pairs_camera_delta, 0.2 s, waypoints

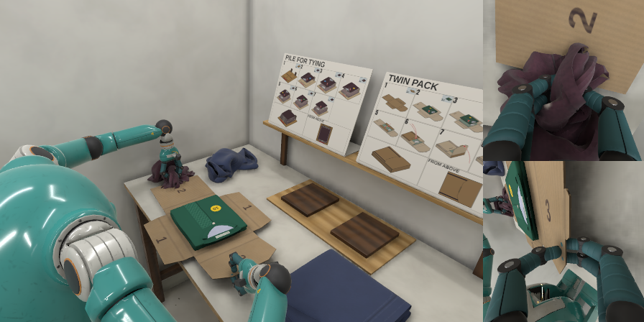R -21 327 916, -41 25 88, 35 93 -10, 0, tips 0 -11 131, 12 5 133, -12 5 133. L -308 74 1427, 10 91 40, -73 33 -59, 8, tips 0 17 143, 12 -7 145, -12 -9 146. Base. Camera 757, -1 -89 -47

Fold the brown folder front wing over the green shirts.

R: position x=+6 y=+3 z=-7 rotation rx=-0.6 ry=+0.3 rz=-0.3 grip=+1 thumb thumb_x=+0 thumb_y=+18 thumb_z=-13 index index_x=+0 index_y=-14 index_z=-12 middle middle_x=+0 middle_y=-14 middle_z=-12 | L: position x=-9 y=-7 z=+11 rotation rx=+1.0 ry=-0.6 rz=+0.2 grip=-8 thumb thumb_x=+0 thumb_y=-24 thumb_z=-11 index index_x=+0 index_y=+17 index_z=-9 middle middle_x=+0 middle_y=+19 middle_z=-10 | base forward=+0 left=+0 turn_left=+0.0
